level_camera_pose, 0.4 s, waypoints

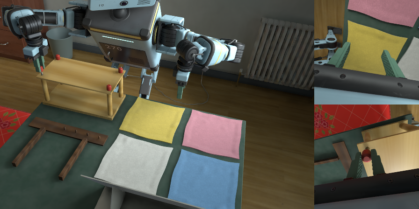R -472 775 1127, 0 100 0, 27 0 96, 20. L 162 812 1062, 0 100 1, -25 1 -97, 70. Base. Camera 981, 4 65 76, 100 -7 0
R382694532500600500527500596020 L541703515500600501475501403070 B500500500

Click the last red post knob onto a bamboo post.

R382694533500600500527500596000
